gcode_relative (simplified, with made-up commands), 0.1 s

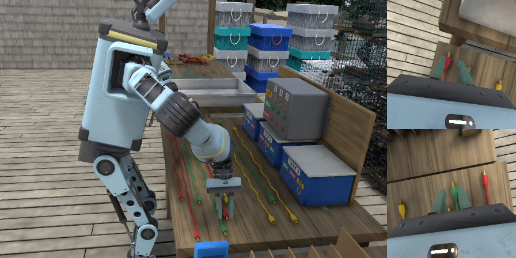R 321 -501 66, 1 -51 -86, -100 -4 2, 27. L 199 530 61, -2 50 -86, 100 5 1, 30. Base. Camera 72 -1358 738, 14 91 -38, 99 -14 3

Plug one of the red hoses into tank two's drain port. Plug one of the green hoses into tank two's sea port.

T1 G91 G1 X-0.2 Y-0.7 Z-2.6
T2 G91 G1 X-1.9 Y-0.1 Z-3.6
